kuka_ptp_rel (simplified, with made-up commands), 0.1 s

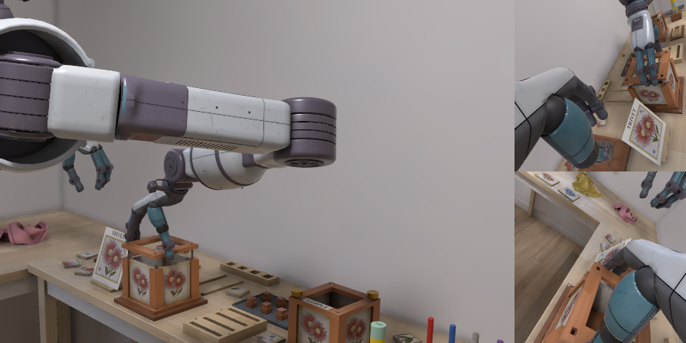R joints 91 22 -106 110 81 -38 -7, 454 180 157, 0 0 -100, -10 99 0, 119, tips 21 -18 149, 30 136 150, 6 136 151. L joints 133 111 -129 121 104 -51 -40, 434 474 271, 13 -12 -98, -71 68 -17, 36, tips 22 -30 153, 34 -86 155, 9 -86 154. Torso joints 561. Base. Camera -369 -1225 652, 63 76 -18, 77 -64 2

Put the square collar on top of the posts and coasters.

R: PTP_REL {A1 -0.19, A2 -0.01, A3 -0.08, A4 -0.12, A5 -0.16, A6 0.10, A7 -0.08}
L: PTP_REL {A1 0.00, A2 0.06, A3 0.03, A4 0.02, A5 0.00, A6 -0.03, A7 -0.03}
L: GRIP(36.4)
